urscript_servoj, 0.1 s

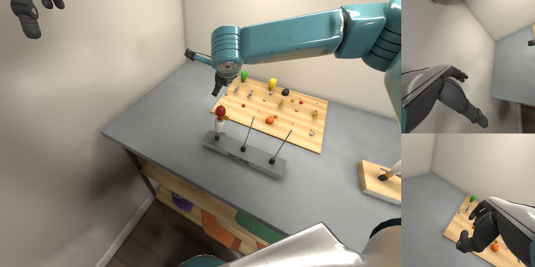R joints 113 41 -110 105 58 -85 123, 582 -243 977, 17 10 -98, 63 -77 3, 20, tips 17 23 107, 17 71 108, 6 44 74. L joints 119 19 -63 93 71 -115 58, 500 92 1246, 3 14 -99, -100 6 -3, 96, tips 15 12 123, 21 -106 124, 4 -106 125. Torso joints 273. Base. Head -19 50. Camera 154 -25 1322, 60 -21 -77, -33 -95 0
servoj([1.9761, 0.7121, -1.9259, 1.8352, 1.0124, -1.4839, 2.1402]) # right
rq_move(203) # right
set_thumb([0.017, 0.023, 0.107]) # right
set_index([0.017, 0.071, 0.108]) # right
set_middle([0.006, 0.044, 0.074]) # right
servoj([2.0823, 0.3363, -1.0972, 1.6245, 1.2310, -2.0032, 1.0150]) # left
rq_move(0) # left
set_thumb([0.015, 0.012, 0.123]) # left
set_index([0.021, -0.106, 0.124]) # left
set_middle([0.004, -0.106, 0.125]) # left
set_torso([0.273])
set_base([0.000, 0.000, 0.0000])
set_head([-0.3329, 0.8802])

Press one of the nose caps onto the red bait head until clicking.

servoj([1.9017, 0.5811, -1.9712, 1.5373, 1.0324, -1.4108, 1.9893]) # right
rq_move(202) # right
set_thumb([0.017, 0.023, 0.106]) # right
set_index([0.016, 0.071, 0.108]) # right
servoj([2.0734, 0.3390, -1.1007, 1.6288, 1.2281, -1.9980, 1.0169]) # left
set_torso([0.275])
set_head([-0.3302, 0.8801])
